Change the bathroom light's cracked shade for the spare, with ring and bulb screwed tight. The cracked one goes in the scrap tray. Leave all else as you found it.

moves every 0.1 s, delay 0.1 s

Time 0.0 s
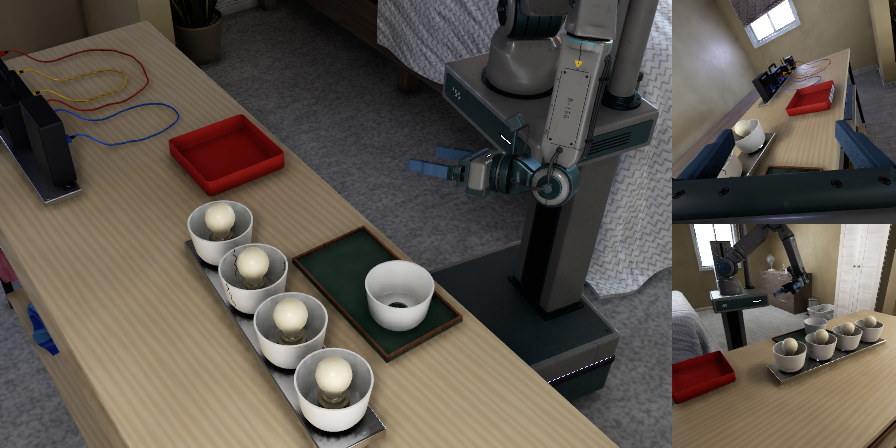C540 R534706552413513548549535580110e596620562

hold
R496501498493500497500
R489503494483499493500
R481506490468500488500
R477508487455502483500
R477508484448505479500
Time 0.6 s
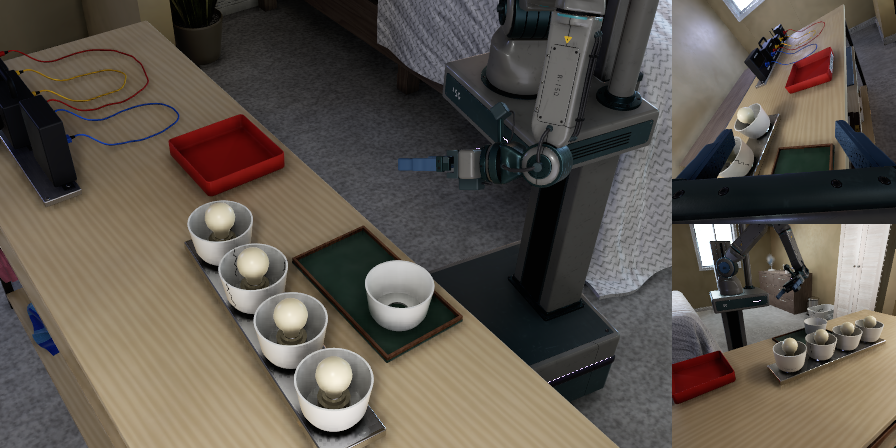C540 R529708549416536540554552566110e592613568

R478508484446508477462
R479507482448512474500
R480506481450515471500
R479504481456517472500
R479502483463519475500
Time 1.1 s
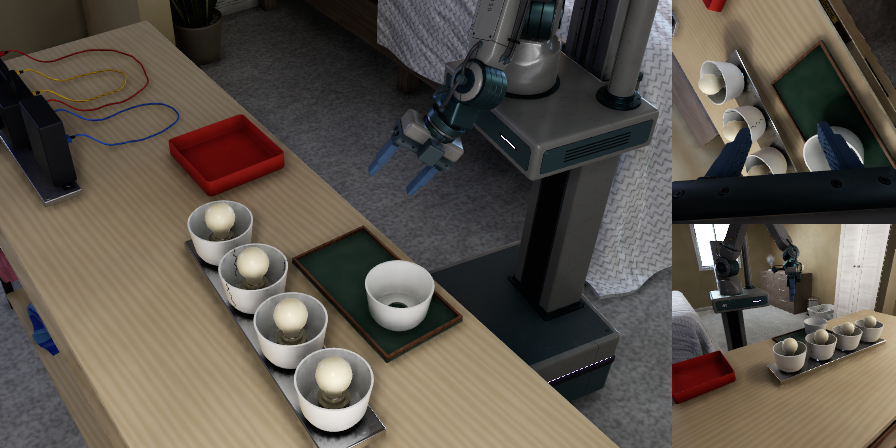C540 R518712541448585495585552497072e578595592

R478501483468519476500e461500522
R469500481471528478500e457507516
R457501479474539479500
R449503477477548480500
R446504477480552481500
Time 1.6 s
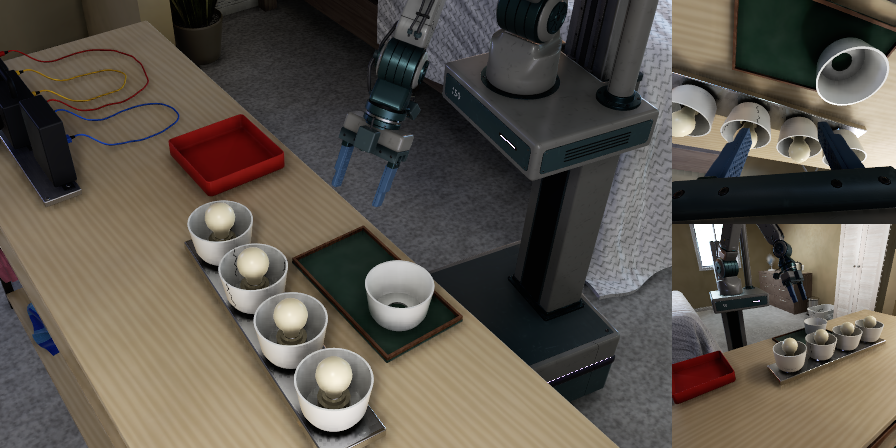C540 R502713531470590467577502436072e559597601

R447504478486553480500
R449505480491552477500
R454507482497551476500
R459507485503549476500
R467506487506543479500
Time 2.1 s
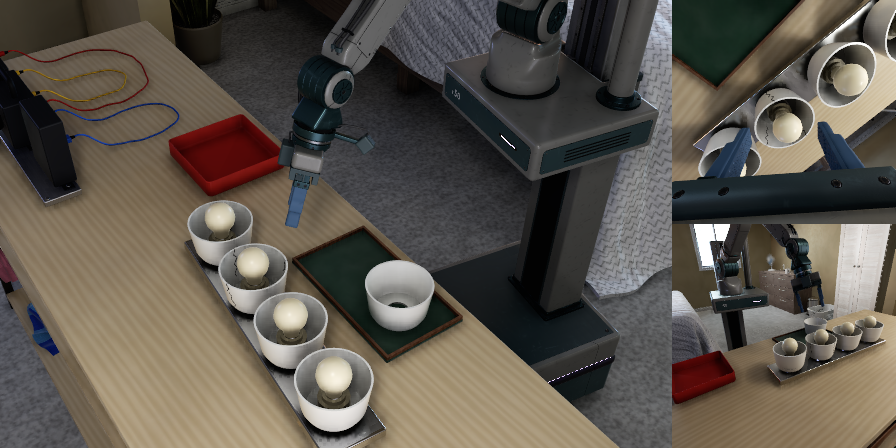C540 R476716521478595478489475404072e545612588

R472506490507536483500
R476506492507531487500
R480506493506526490500
R483508494505518493500
R488507496503511496500
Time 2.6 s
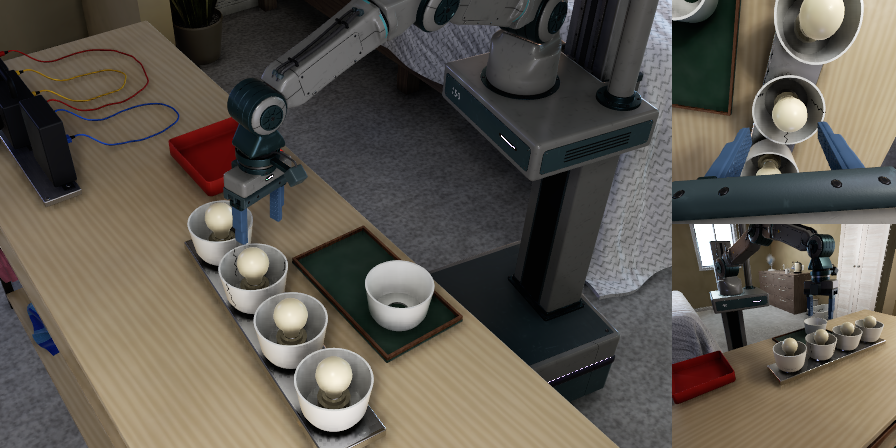C540 R463719516497600498434496425072e533640574

R494504498502505498500
hold
hold
hold
R499508501
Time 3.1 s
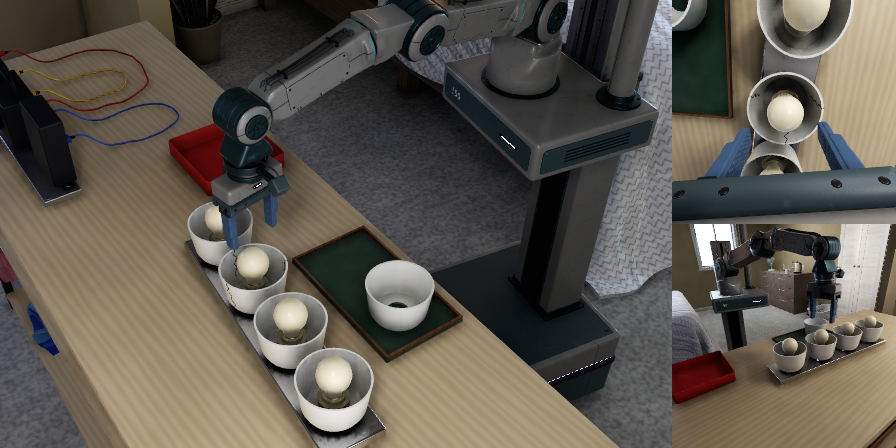C540 R461721516500600500429500429072e528653573

R498517501
R498528501499500500500
R498533500
R499533500
R500529500
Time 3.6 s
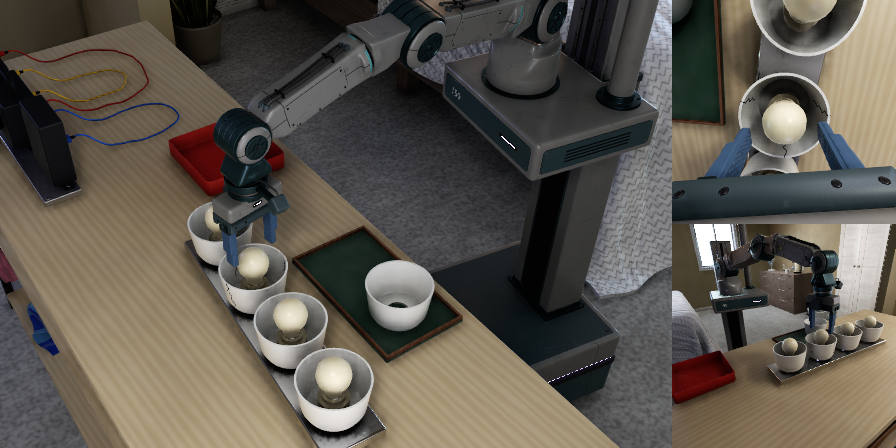C540 R461732516500600499429500429072e527656572

R500521500
R500514500
R499506499
R500502500
hold
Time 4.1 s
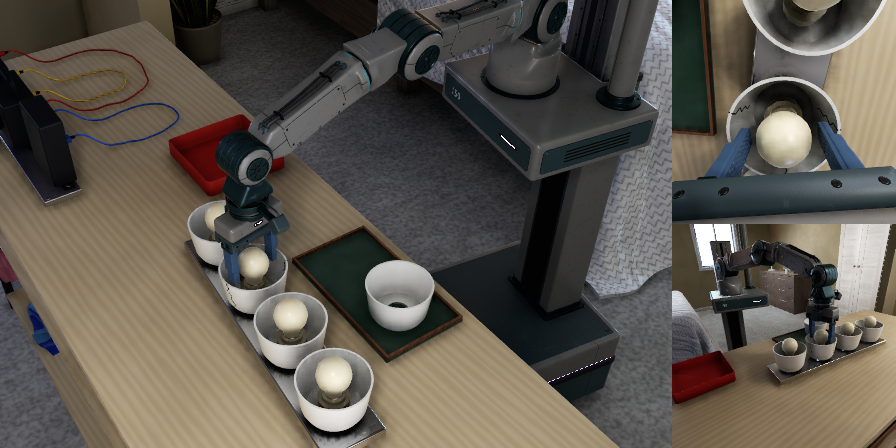C540 R460740516500600499429500429072e526662572

hold
hold
R500500500500500500477
hold
hold
hold
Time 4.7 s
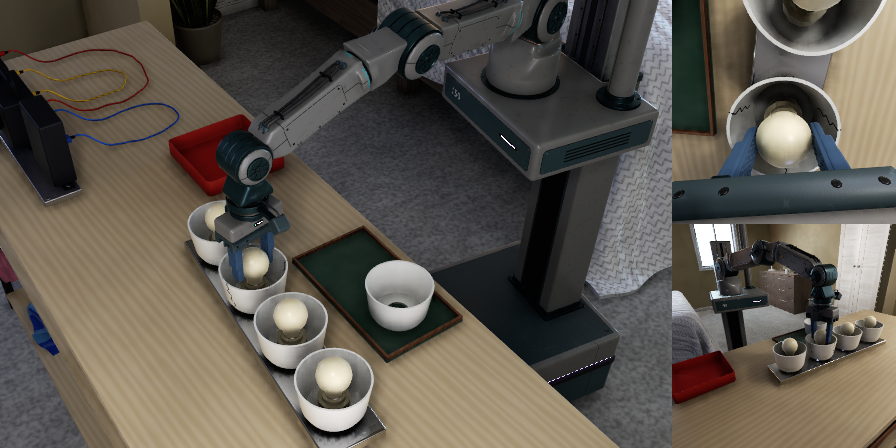C540 R460740516500600499429499429055e526661572

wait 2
R500500500500485500500
R500500500500468501500
R500500500500454501500
R500500500501448501500
R500500501500445500500
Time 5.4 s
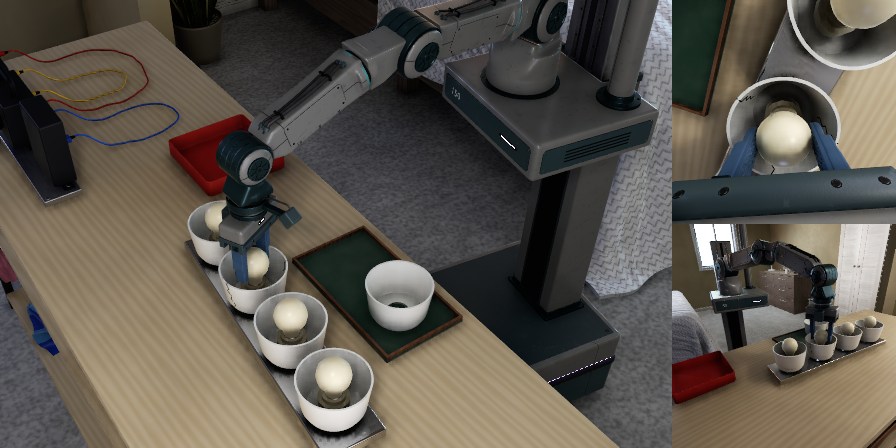C540 R460740516499600499460499408055e526661572

R500500501500444500500
R500500501501444501500
R500500501501444501500
R500500501501444501500
R500500502501444501500
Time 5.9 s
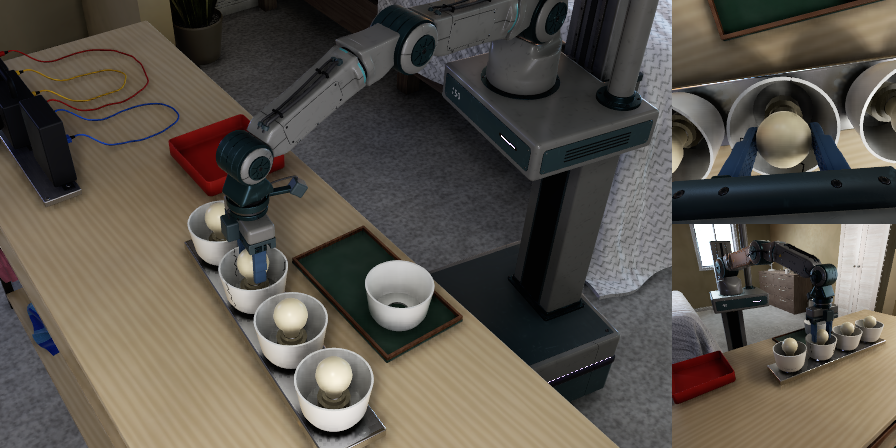C540 R460740515500600499554499416055e524661574

R500500502501444501500
R500500502501444502500
R500500502501444502500
R499500502501445502500
R499499502501445502500
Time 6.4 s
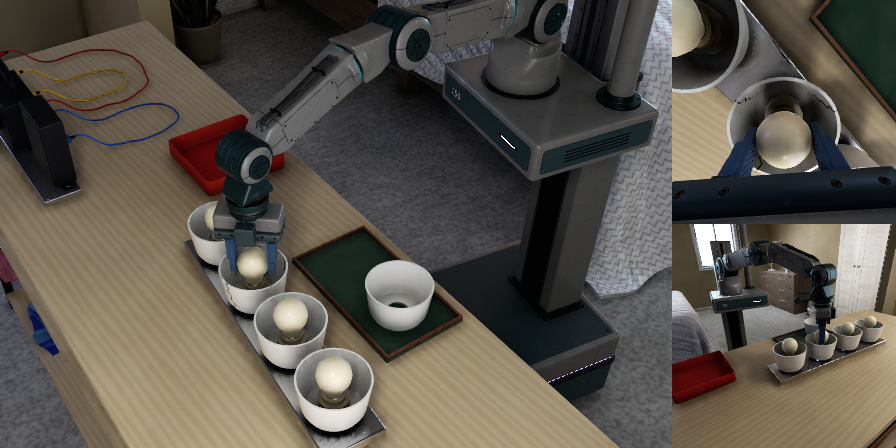C540 R461740515501600498600499498055e522661576

R499499502501444502500
R499499502501444502500
R499499501500444502500
R499499501500444502500
R498499501500444501500
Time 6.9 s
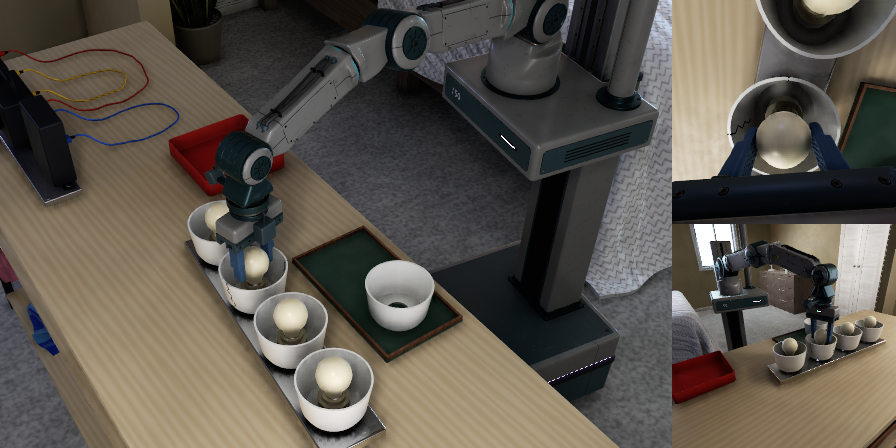C540 R461740516500600500557500582055e521662577

R498499501500444501500
R498499501500444501500
R498499501500444501500
R498499501500448501500
R498499501500466501500
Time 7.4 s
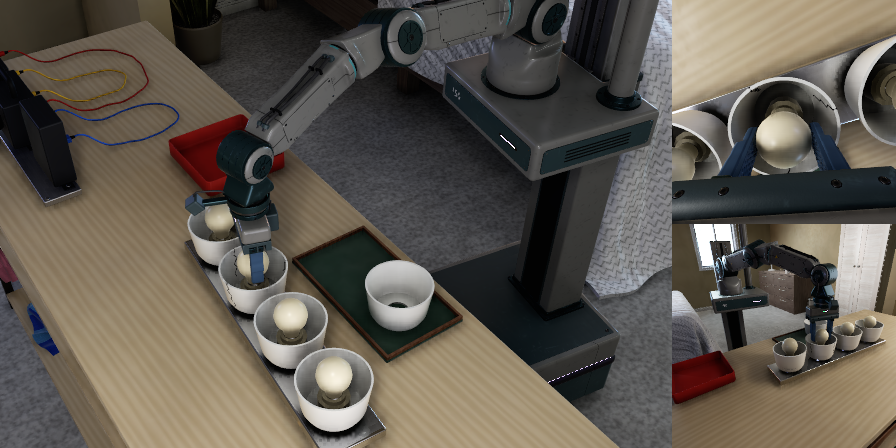C540 R461740516500600500463500593055e519662579

hold
hold
hold
R498500501500500500510
hold
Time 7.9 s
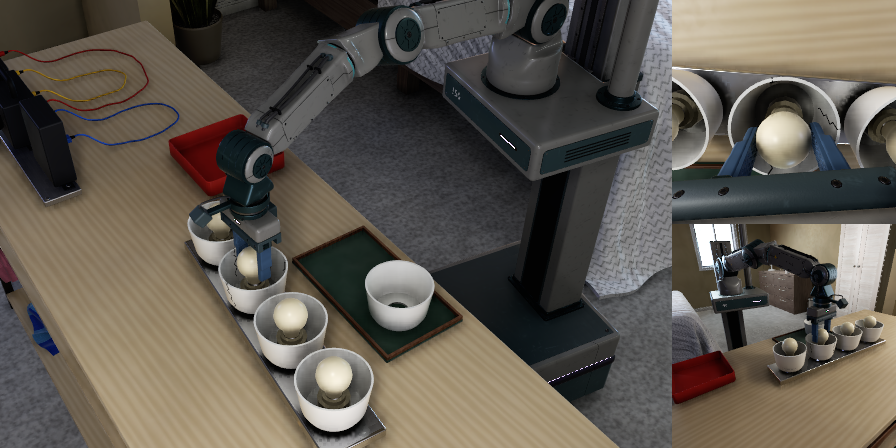C540 R461740516500600499437501577055e519662580

hold
hold
R501499499500509500500
R501499499500523500500
R500499500500538500500
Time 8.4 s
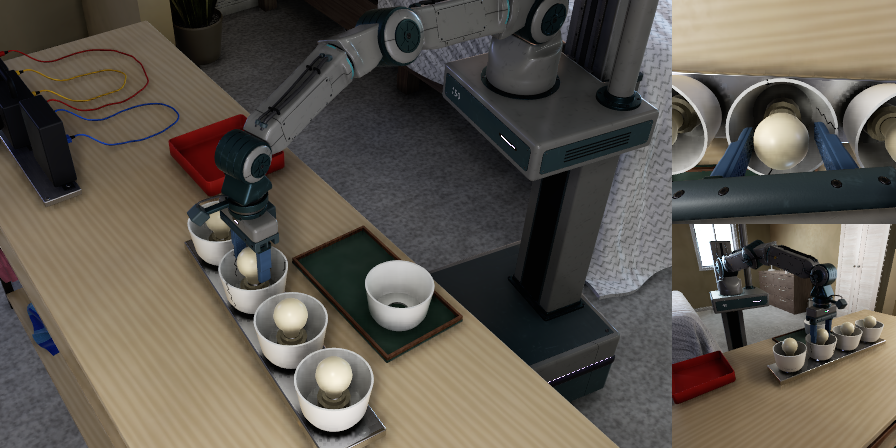C540 R460740516500600499443501582065e519663580

R500500501500548500500
R500500501499553499500
R500500500499555499500
R500500500500555499500
R500500499500555500500
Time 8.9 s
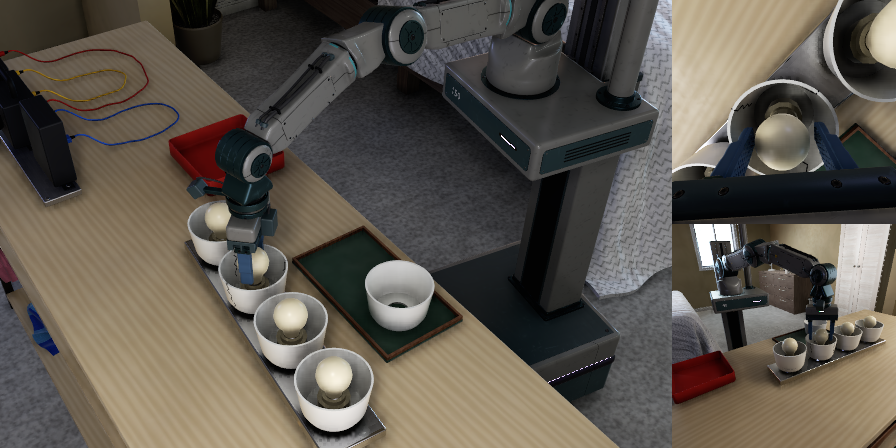C540 R460740516500600499526501597065e520661579

R500500500500555500500
R500499501499555499500
R500500501499555499500
R500500500500555499500
R501500499500555499500
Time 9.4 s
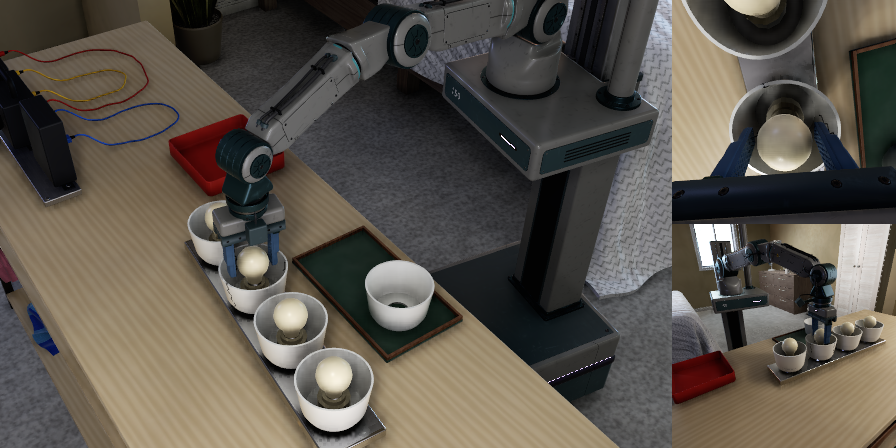C540 R460740516500600499594501533065e521660577

R500500500500555499500
R500500501499555500500
R500500500499555500500
R500499500500555499500
R500500500500555499500
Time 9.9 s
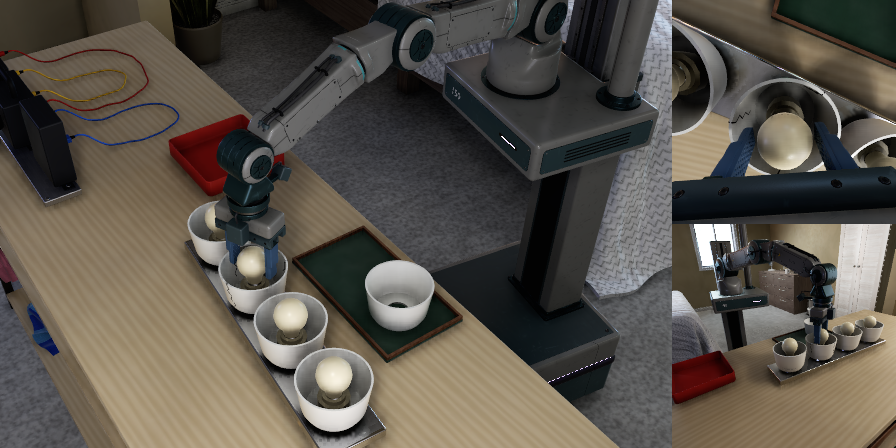C540 R461740516499600499581500441065e523660575

R500500500499555499500
R501500500499555499500
R500500501499555499500
R500500500500555499500
R500499500500555500500
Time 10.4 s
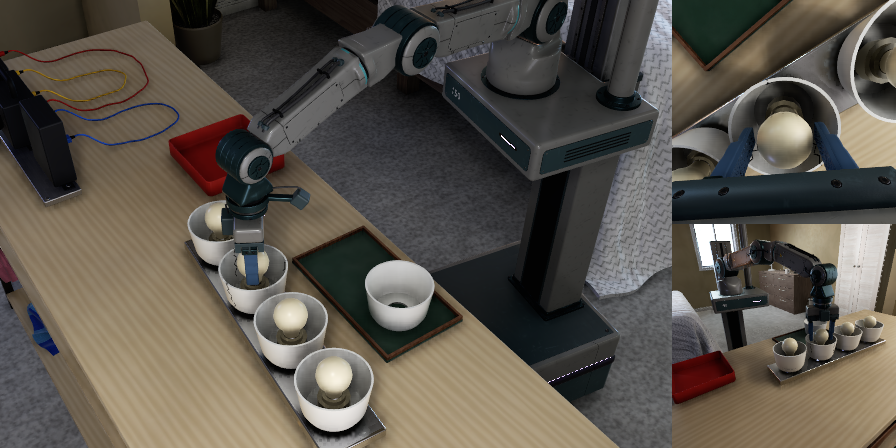C540 R460740516500600499497499400065e525661573

R500500500500555500500
R500500500499555499500
R500500500499555499500
R500500500499555499500
R501501500500555499500
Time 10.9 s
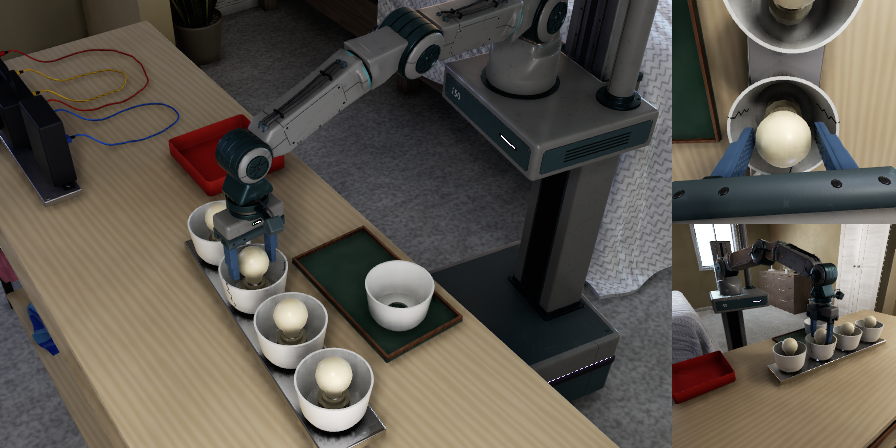C540 R460740516500600499416499446065e526661572

R500500500500543500500
R500500500500523500500
hold
R500500501
hold
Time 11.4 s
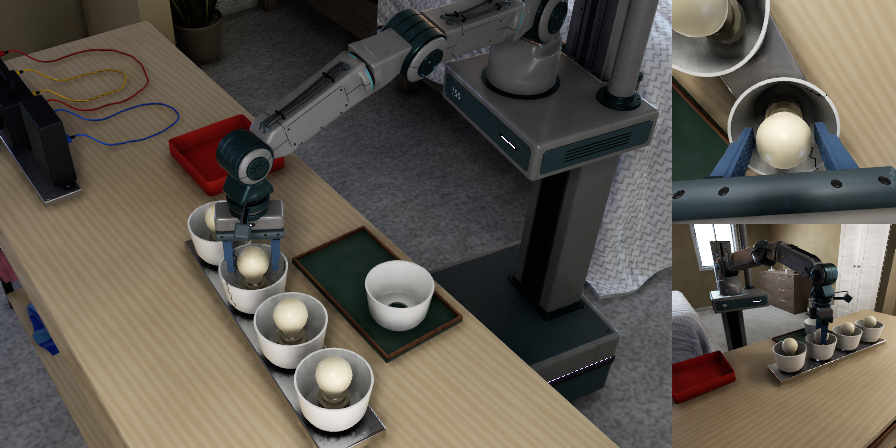C540 R461740516500600499400500493065e527662571

R500500500500499500485
hold
hold
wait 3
R500500500500485500500
R499500500500468501500
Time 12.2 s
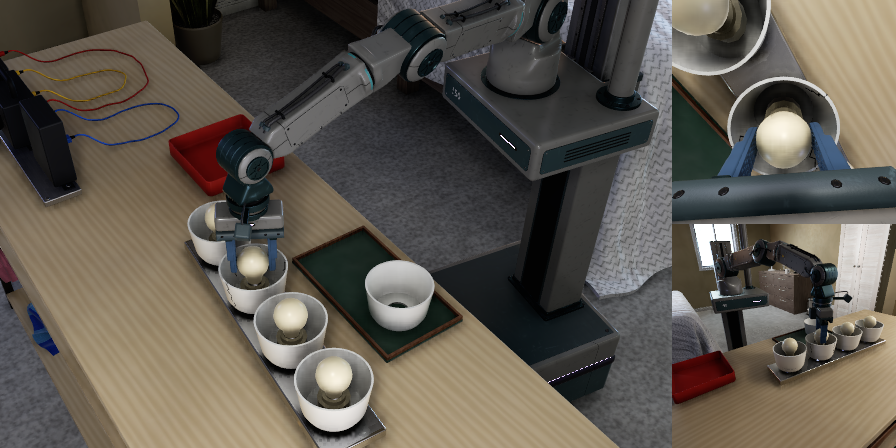C540 R461740516500600499400500492055e527662571

R499500500500453501500
R500500500500446501500
R500500500500443501500
R500500500500443501500
R500500500500443501500
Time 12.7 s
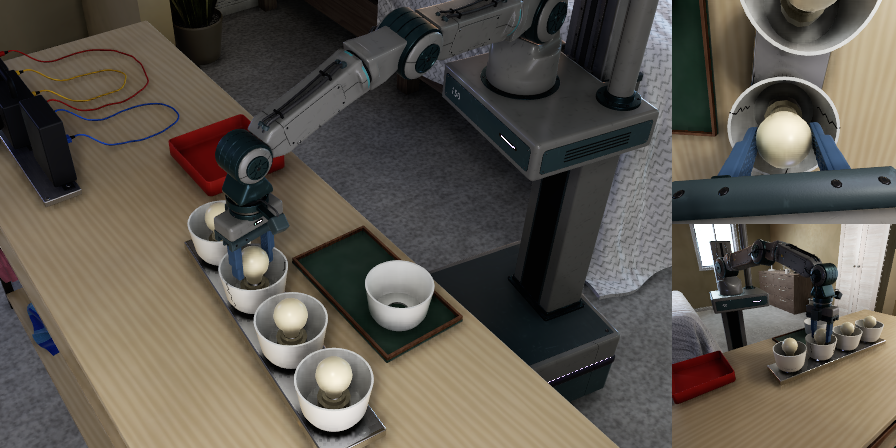C540 R461740516500600499435500424055e526661572

R500500500500442501500
R500500501500442501500
R500500501500442501500
R500500501501442501500
R500500501501442501500
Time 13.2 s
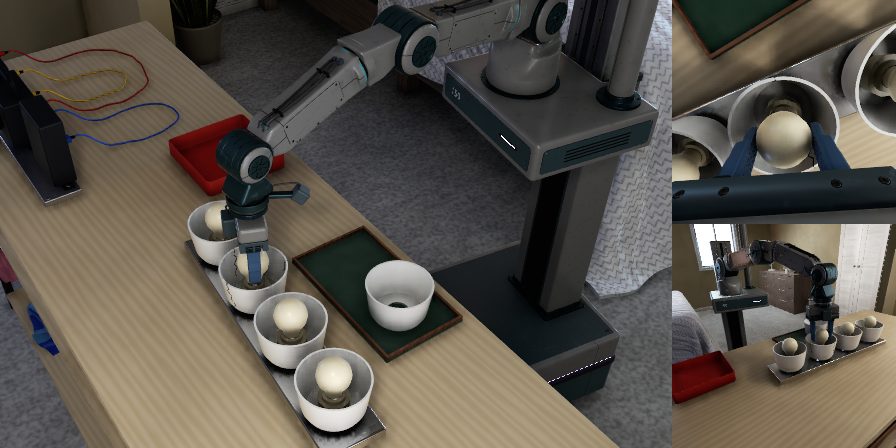C540 R460740516500600499530499405055e524660574

R500500501501442501500
R500500502501442501500
R500500502501443501500
R500500502501443502500
R499500502501442502500
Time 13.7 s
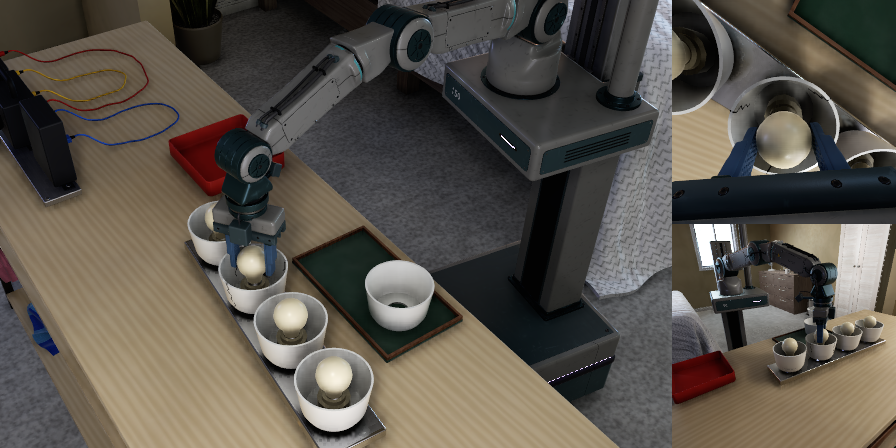C540 R461739515501600498597499476055e522661576

R499499502501442502500
R499499502501442502500
R499498502501442502500
R499497501500443502500
R499497501500443502500
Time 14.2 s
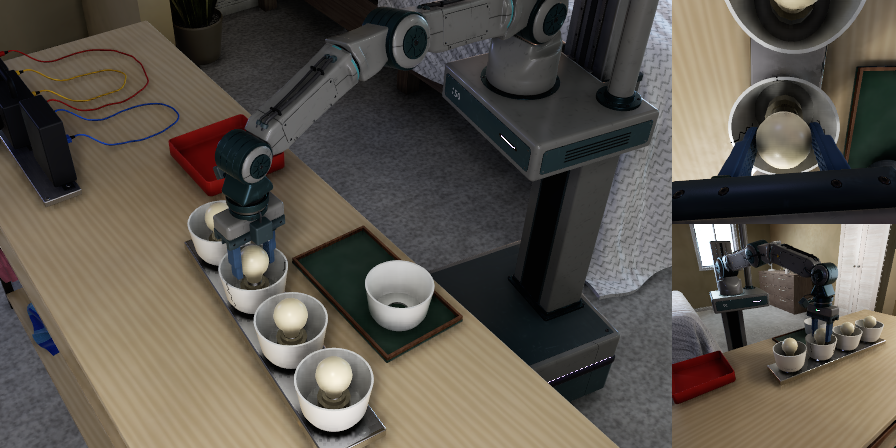C540 R461739515501600500571500570055e521662577

R499496501500442501500
R498495501500442501500
R498495501500442501500
R498495501500446501500
R498495501500465501500
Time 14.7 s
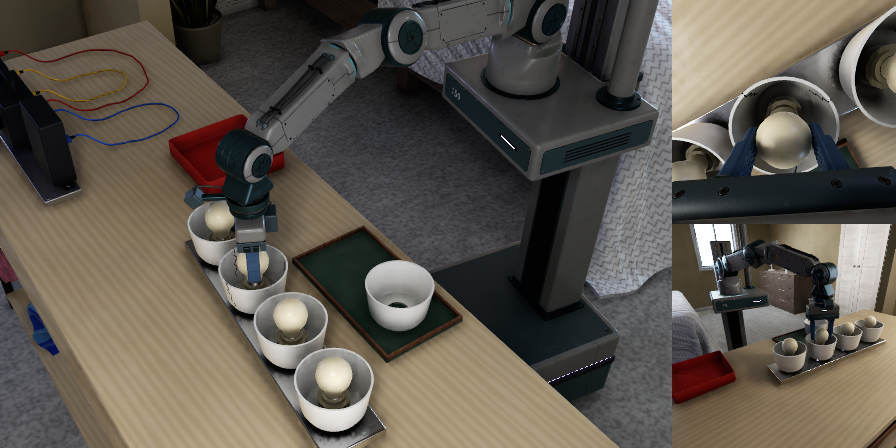C540 R461739516500600500478500598055e520662579

hold
hold
R500500501500500500500
hold
hold
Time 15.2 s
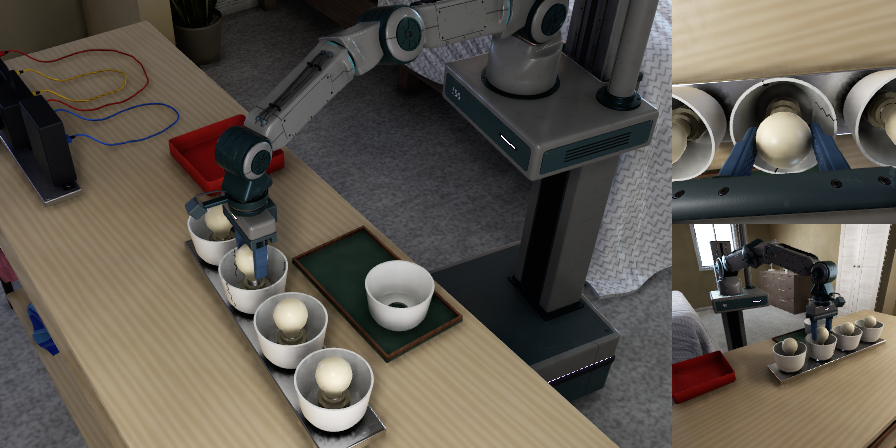C540 R461738516500600499449501586055e519661580

R500492501
R500483501500500501500
R501470502499501502500
R504464502497502504500
R507470505493504506500
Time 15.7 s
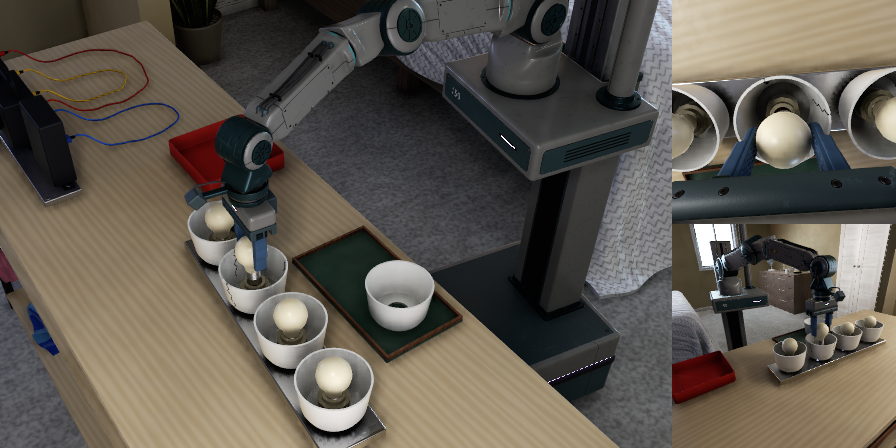C540 R460732516499600499450500586055e519656581

R511481508490506509500
R513488511488507510500
R514488510487508511500
R518491513486509510500
R528496522485512510500
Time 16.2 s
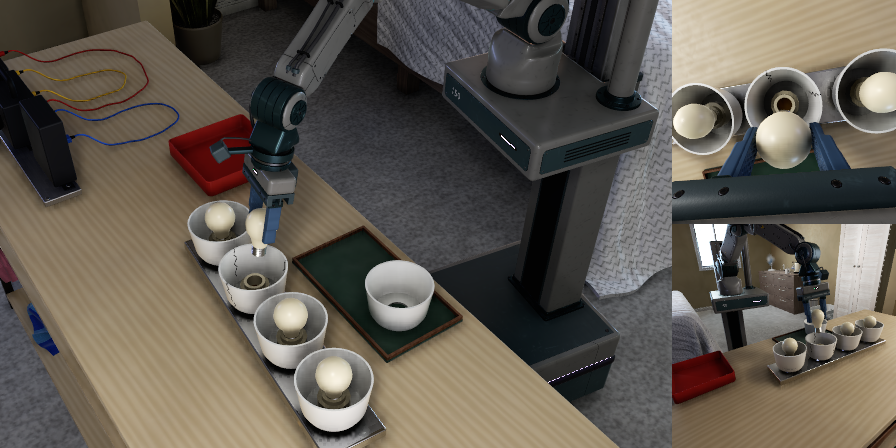C540 R465722520482597483458508591055e524628594

R538502531484515508500
R547510537487518503500
R549520539493518497500
R539525533501517498500
R526525526507515502500
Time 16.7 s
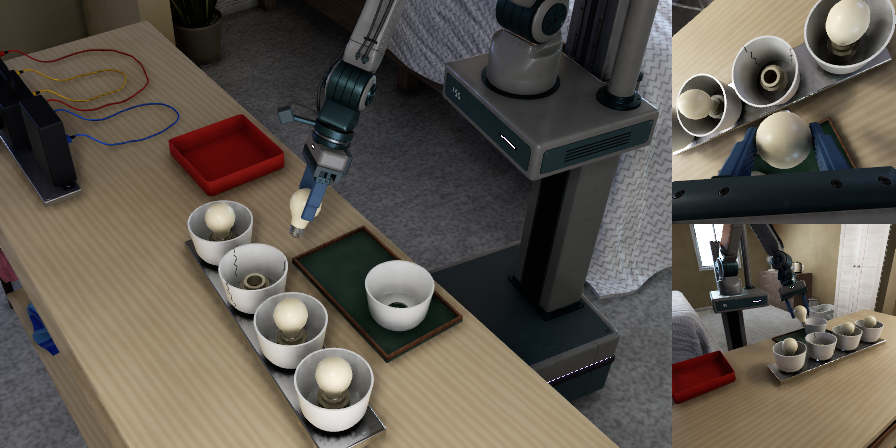C540 R484724535466589469482526595055e544606598

R519522519510513505500
R517522518511513506500e547515450
R516527519513514508500e551527444
R515536519515515511500e556545436
R511535513512512510500e549549444
